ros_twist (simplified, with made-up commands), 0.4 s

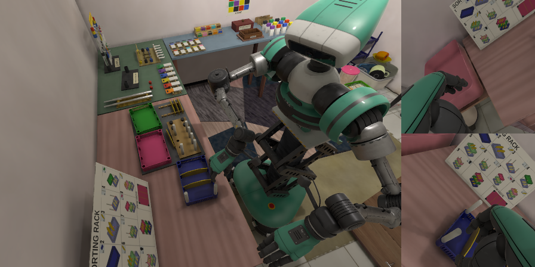R 475 112 141, 1 0 -100, 99 14 1, 25, tips 15 20 124, 15 76 126, 6 43 74, -10 40 66, -21 39 60. L 426 419 236, 0 -1 -100, -100 1 0, 96, tips 15 12 123, 21 -106 124, 4 -106 125, -13 -107 122, -28 -104 102. Base. Camera 667 486 907, -20 -62 -76, -94 35 -4

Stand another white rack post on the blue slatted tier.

right_twist: {linear: {x: 0.016, y: -0.223, z: 0.006}, angular: {x: 0.01, y: -0.01, z: 0.14}}
right_gripper: {position: 0.024}
right_thumb: {thumb_x: 0.000, thumb_y: 0.000, thumb_z: 0.000}
right_index: {index_x: 0.000, index_y: -0.002, index_z: 0.000}
right_middle: {middle_x: 0.000, middle_y: 0.000, middle_z: 0.000}
right_ring: {ring_x: 0.000, ring_y: 0.000, ring_z: 0.000}
right_little: {little_x: 0.000, little_y: 0.000, little_z: 0.000}
left_twist: {linear: {x: 0.000, y: 0.000, z: 0.000}, angular: {x: 0.00, y: 0.00, z: 0.00}}
left_gripper: {position: 0.096}
left_thumb: {thumb_x: 0.000, thumb_y: 0.000, thumb_z: 0.000}
left_index: {index_x: 0.000, index_y: 0.000, index_z: 0.000}
left_middle: {middle_x: 0.000, middle_y: 0.000, middle_z: 0.000}
left_ring: {ring_x: 0.000, ring_y: 0.000, ring_z: 0.000}
left_little: {little_x: 0.000, little_y: 0.000, little_z: 0.000}
cmd_vel: {linear: {x: 0.000, y: 0.000}, angular: {z: 0.000}}
